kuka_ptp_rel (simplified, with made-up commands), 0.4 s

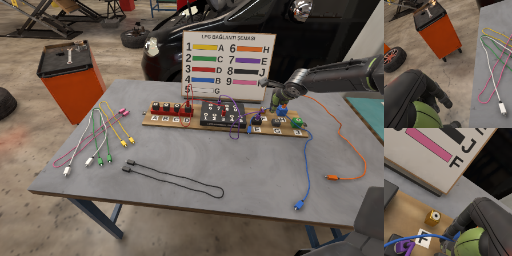R joints -58 127 20 77 82 -29 65, 564 -517 898, 0 1 -100, 86 -51 0, 0, tips 12 43 124, 17 50 125, 6 44 65, -10 41 58, -21 40 53. L joints 44 71 -21 106 68 -81 36, 491 398 1035, 3 -16 -99, -98 -18 0, 12, tips 15 -28 124, 15 -65 125, 6 -44 74, -10 -40 66, -21 -39 60. Torso joints 406. Base. Head -16 45. Camera 100 -23 1377, 67 -20 -71, -28 -96 0

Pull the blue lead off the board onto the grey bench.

R: PTP_REL {A1 0.50, A2 -0.13, A3 0.01, A4 0.17, A5 0.27, A6 -0.37, A7 -0.43}
R: GRIP(0.1)
R: SET_middle({middle_x 0.0, middle_y 0.5, middle_z -0.9})
R: SET_ring({ring_x 0.2, ring_y 1.1, ring_z -2.1})
R: SET_little({little_x -0.3, little_y 0.9, little_z -0.7})
L: GRIP(11.8)
